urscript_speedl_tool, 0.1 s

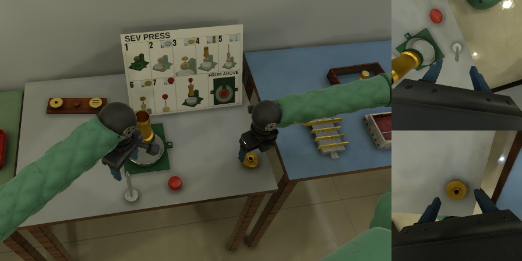R 254 1025 620, 0 100 0, 88 0 48, 80. L -136 883 480, 0 100 0, -50 0 -87, 66. Camera 1085, 5 82 56, 100 -6 0

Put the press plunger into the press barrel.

speedl(in_tool([0.004, -0.001, 0.002, 0.00, 0.00, 0.00]), a=5) # right
rq_move(69) # right
speedl(in_tool([-0.003, 0.000, 0.016, 0.00, 0.00, 0.00]), a=5) # left
rq_move(103) # left
